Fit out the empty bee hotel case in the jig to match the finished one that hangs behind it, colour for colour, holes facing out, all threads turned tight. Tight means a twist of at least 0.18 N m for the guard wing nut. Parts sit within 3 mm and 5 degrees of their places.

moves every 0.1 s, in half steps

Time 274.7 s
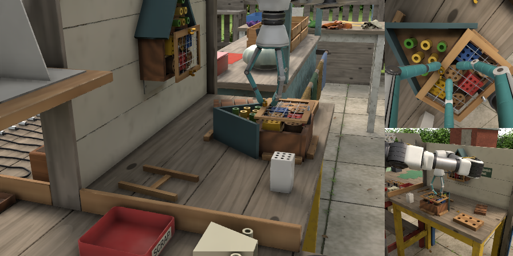C519 R552582539499600500593501465032t500477699i519511699m481511700e609515608

R508498475500664500500t500503500
R502498474501664498500e483510489
R495498473501664498500e479508488
R490498475500664500500t500503499
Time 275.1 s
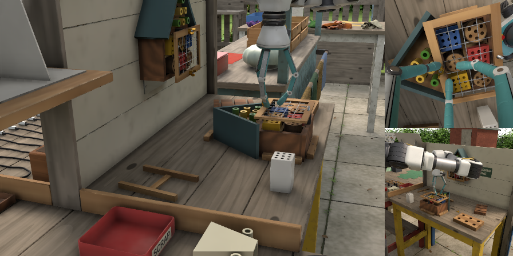C519 R552582536500600500542500409032t500477700i519511699m481511700e606516606

R485498477500662500500
R480498481500660500500
R483498485500624500500t500504499
R489498490500576500500
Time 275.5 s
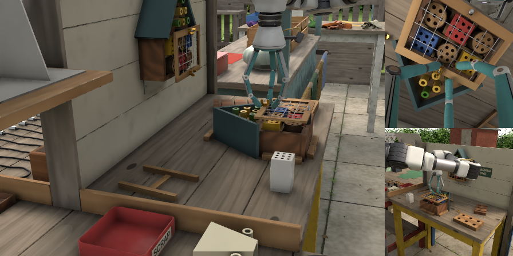C519 R549582534500600500455500410032t500477700i519511699m481511700e603519603

R496498494499534502500
hold
hold
Rt500504499
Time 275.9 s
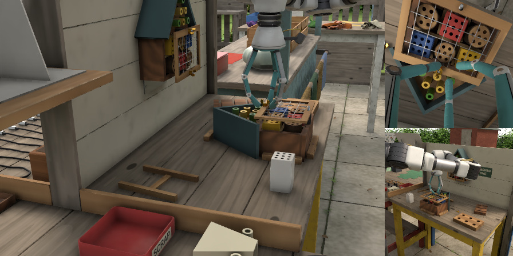C519 R548582534500600500447500415032t500477700i519511699m481511700e603519603

R503496495500496500500
R510494503500460500500
R518492513498414499500t500504499
R511490523498374499500t500504499
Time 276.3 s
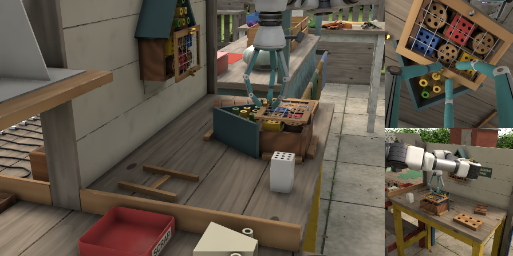C519 R550582535500600500469500405030t500480699i519511699m481511700e603519604

R498490528500352500500
R489492522499344502500t500498501
R490494511500342500500t500497501
R496496503500342500500t500497501e505484507
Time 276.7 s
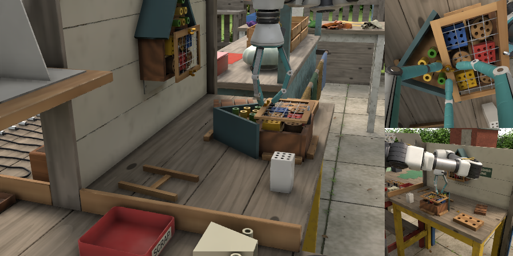C519 R548581538500600499549499413031t500479699i519511699m481511700e606517605

R501496498500342500500
R501496498499342502500
R501498498499342502500
R503498499499342502500
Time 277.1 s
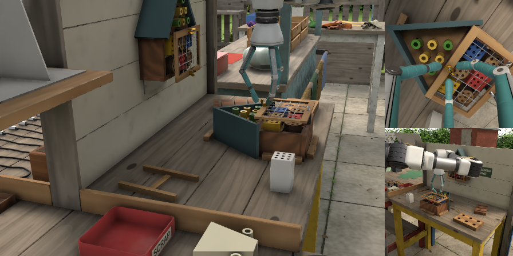C519 R548581538500600499598500479032t500478700i519511699m481511700e606515606

R504498497499342502500
R504498497499342502500
R502496496500342500500
R501496498502340501500
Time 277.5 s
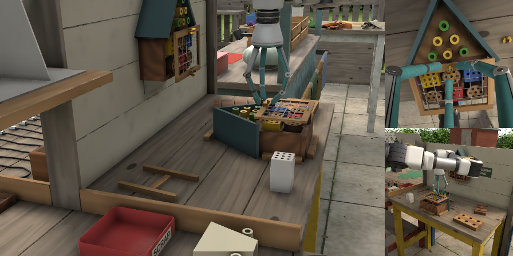C519 R548581538500600499580500560032t500478700i519511699m481511700e606515606

R501496498502340501500
R503498499499342502500
R504498497499342502500
R504498497500342500500e505490504
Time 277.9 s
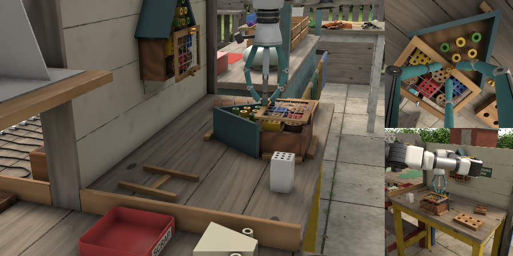C519 R548581538500600500508500600032t500478700i519511699m481511700e606515606

R504498497500342500500
R501498498500342500500
R501498498500342500500
R503498499500342500500
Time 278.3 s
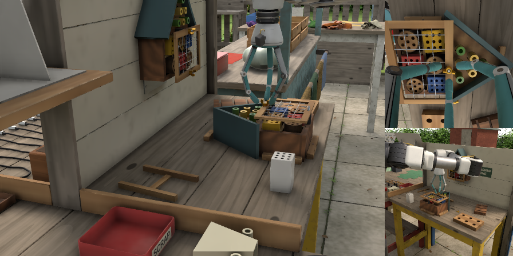C519 R548581538500600500438500579032t500478700i519511699m481511700e605513606

R502498496500340500500
R498500495500340500500
R494502495500348500500
R488504497500418500500
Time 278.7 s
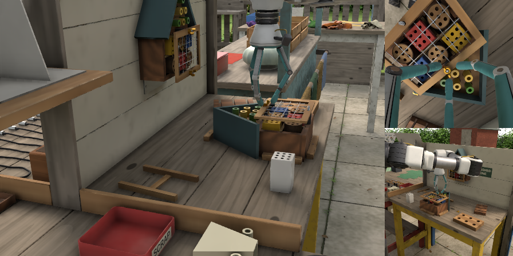C519 R548581538500600500400500496032t500478700i519511699m481511700e605514605

R487504500500510500500
R489502504500590500500e502500501
R495500506500634500500e508496506
R501500507500650500500
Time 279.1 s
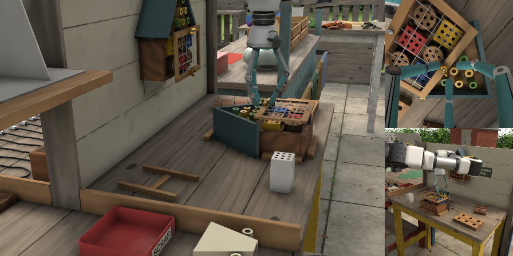C519 R546582539500600500403500525033t500476700i519511699m481511700e604514605

R503500508500656500500
R505500507500656500500t500503499
R507498508500658500500
R510498507502658501500t500503499
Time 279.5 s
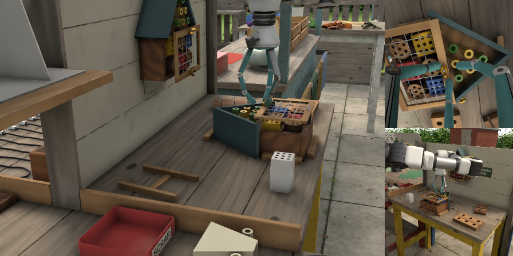C519 R547582540500600499464501593032t500477699i519511699m481511700e606514606

R510498507502658501500
R513498506502656501500
R515498505500656500500
R517498502500656500500e519494511
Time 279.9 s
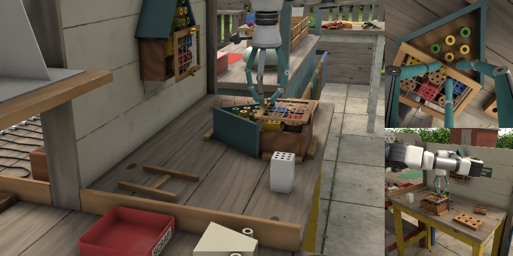C519 R548582541500600499545501589032t500477699i519511699m481511700e608514607

R519498498500658500500t500503500e515492510
R521498494501658498500
R520498492501658498500
R520498487501656498500
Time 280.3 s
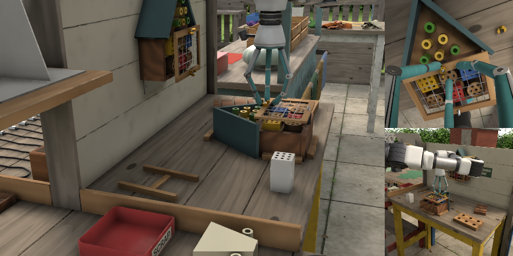C519 R551582541500600499597500525032t500477700i519511699m481511700e609514608

R519498485501656498500t500503499
R514498480501656498500
R511498477500658500500t500504499
R506498474500658500500
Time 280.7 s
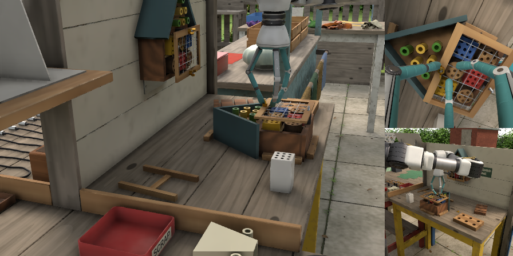C519 R552582538500600500583500445033t500477700i519511699m481511700e608515607

R502498472500658500500
R498498472500656500500e485508490
R491498473498656499500t500505499
R486498475498656499500
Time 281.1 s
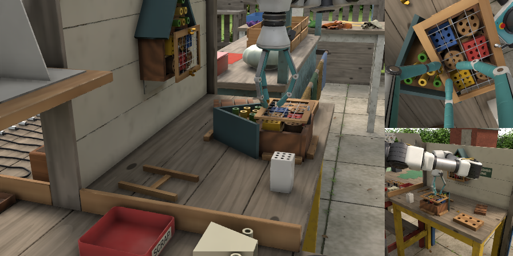C519 R551582535500600500514500401032t500477700i519511699m481511700e606517605

R482498478498654499500
R484498483500618500500
R488498488500574500500
R495498491
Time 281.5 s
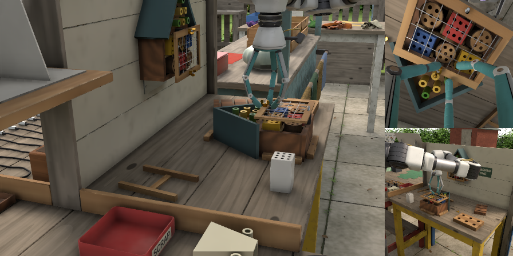C519 R549583533500600500457500410032t500477700i519511699m481511700e603519603

hold
hold
hold
hold
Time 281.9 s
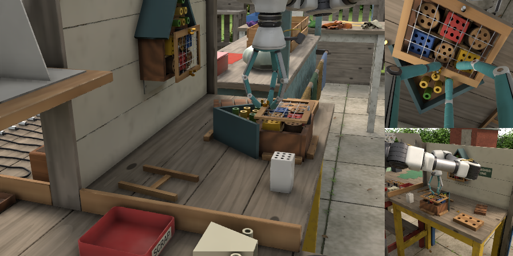C519 R549583533500600500452500412032t500477700i519511699m481511700e602519603

Rt500505499
R503498495500494500500t500505498
R509494504500460500500
R516492517498414499500
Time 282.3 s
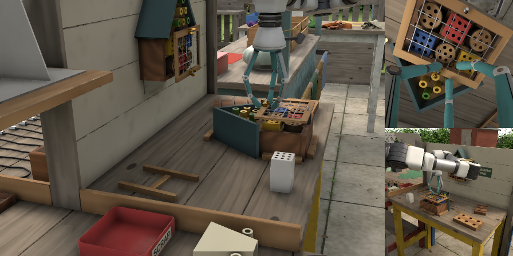C519 R549583534500600500460500408031t500479698i519511699m481511700e603519603

R509488527498374499500
R495490529499352502500t500501500
R488492521499344502500t500497501
R490494511499342502500t500496502e508488506
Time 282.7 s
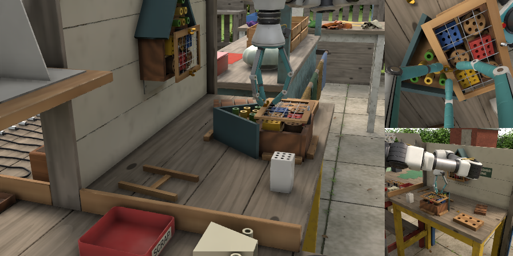C519 R549581538500600499535499406030t500480699i519511699m481511700e606517605

R496496503500342500500e503488504
R500496500500342500500
R501498498499342502500
R502498496499342502500
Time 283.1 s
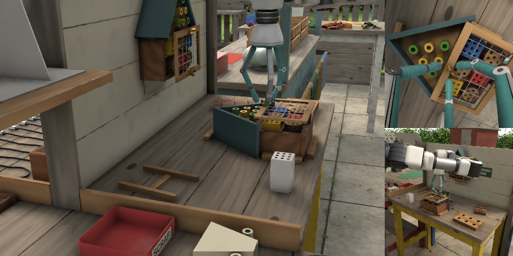C519 R548581538500600499593499464032t500478700i519511699m481511700e606516605

R504498497499342502500
R504496497501340503500
R503498499501340503500
R503498499499340502500
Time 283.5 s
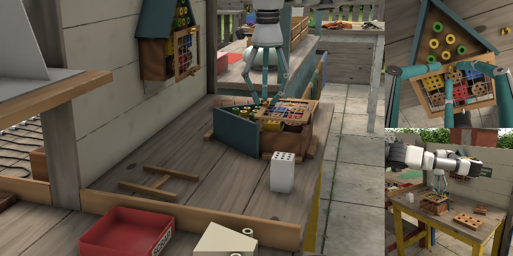C519 R548581538500600500588500547032t500478700i519511699m481511700e606515606

R503498499500342500500e505490504
R502496496500342500500
R502496496500342500500
R502498496499342502500
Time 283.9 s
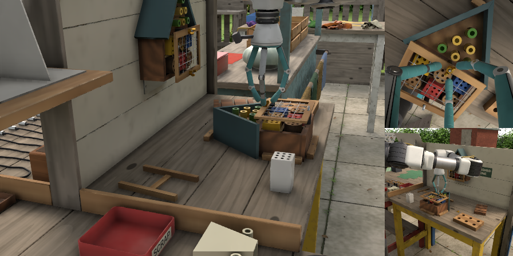C519 R548581538500600500523500597032t500478700i519511699m481511700e605514606

R503498499499342502500
R503498499499342502500
R503498499500342500500
R502498496500342500500
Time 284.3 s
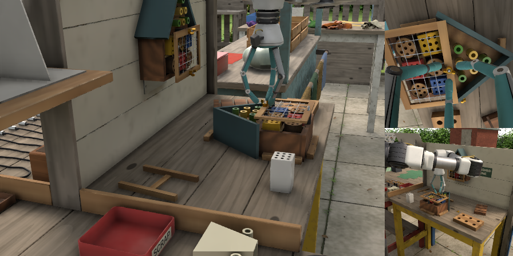C519 R548581538500600499451501587032t500478700i519511699m481511700e606514606

R502498496500342500500
R502498496499340502500e505490504
R499500497499340502500
R494502495499348502500
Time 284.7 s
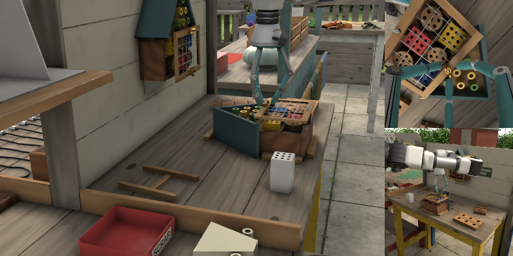C519 R548581538500600499400500509032t500478700i519511699m481511700e605513606

R488504497500418500500
R486504497500510500500
R490502502501592498500
R495500506501636498500
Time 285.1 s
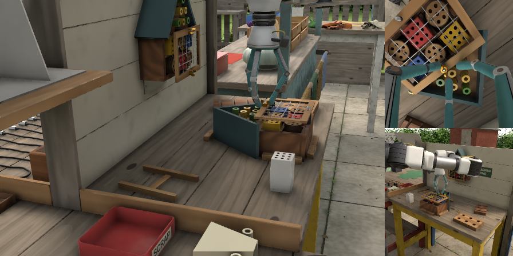C519 R546582538500600499401501510032t500477700i519511699m481511700e604514605

R500498509500652500500
R503498508502656501500
R505498507502656501500t500501499e515496510
R507498508502656501500e515494510
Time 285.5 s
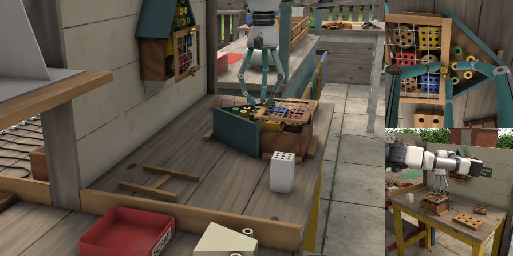C519 R546583540500600500441500580032t500477700i519511699m481511700e605514606

R508498506500658500500
R510498507500658500500
R513498506500658500500t500501500
R515498505501658498500
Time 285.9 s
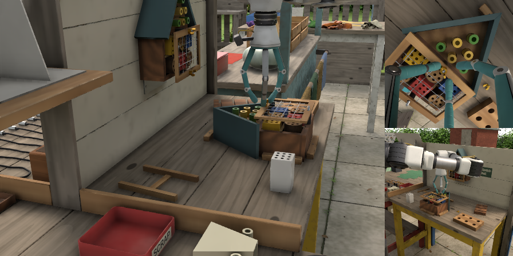C519 R548583541500600499521501598032t500477699i519511699m481511700e607514607

R517498502501658498500t500502500
R519498498501658498500
R520498496500658500500
R521498493501658498500t500503499e511498505
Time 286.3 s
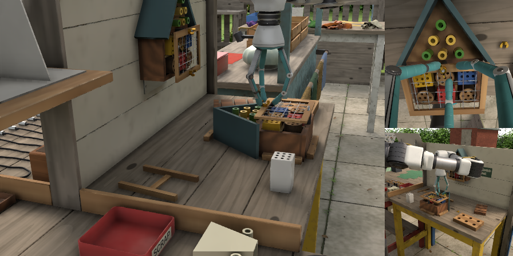C519 R550583541500600499587500549033t500476700i519511699m481511700e609514607

R519498489501658498500e505496503
R517498484501658498500
R514498480501658498500t500504499
R513498478501658498500
